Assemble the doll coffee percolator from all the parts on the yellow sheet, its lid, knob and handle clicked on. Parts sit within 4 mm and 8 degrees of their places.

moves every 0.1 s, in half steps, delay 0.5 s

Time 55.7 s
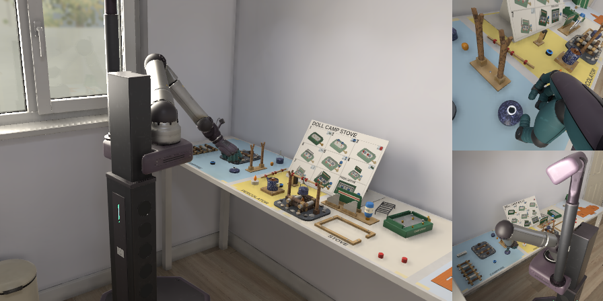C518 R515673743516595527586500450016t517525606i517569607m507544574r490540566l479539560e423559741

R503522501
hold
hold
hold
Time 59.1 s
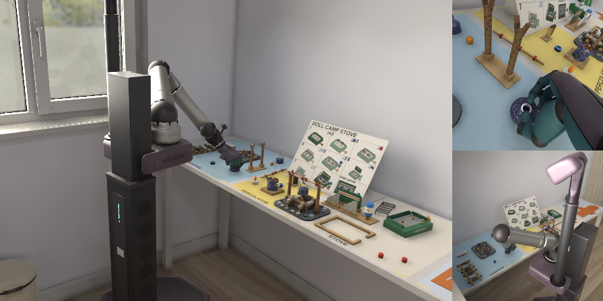C518 R518679746516595527586500449006t518531608i518559609m507545564r490542557l478541552e426565745

R570464392500534500500
R570466392500534500500
R570468392500534500500
R570470392500534500500
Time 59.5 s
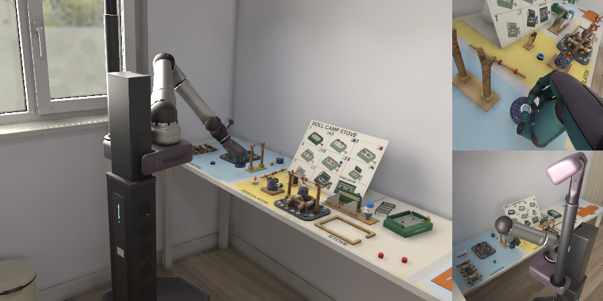C518 R527670733520595524577500437006t518530609i519558609m507545563r490542556l478542551e435556742

R568474390500534500500
R562478393500532500500
R554486400500530500500
R545494408500526500500t502520486
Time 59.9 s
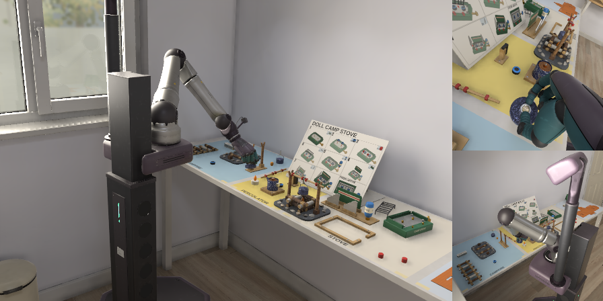C518 R538665716524595520564500423006t517530609i519558609m507545563r490543556l478542551e448551739

R535502421
R525506434500510500500
R514506455
hold
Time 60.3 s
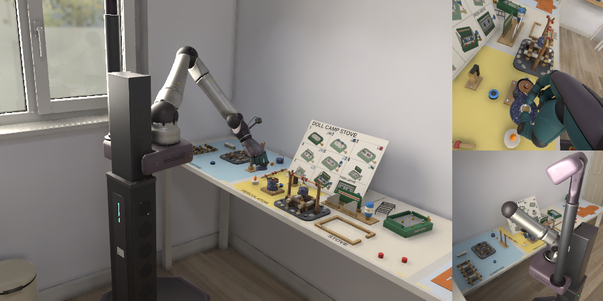C518 R548661698527595516549500413006t517530609i519558609m507545563r490543556l478542551e462549734

hold
hold
R499500498t502520485i504480487
hold
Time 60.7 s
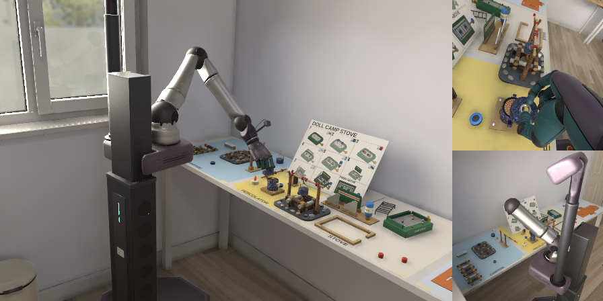C518 R553662687528595514542501409006t517530609i519558609m507545563r490543556l478542551e471549731

R506504500503500501500
R519508505510500504500
R529514508516500508500
R532514509519500510500
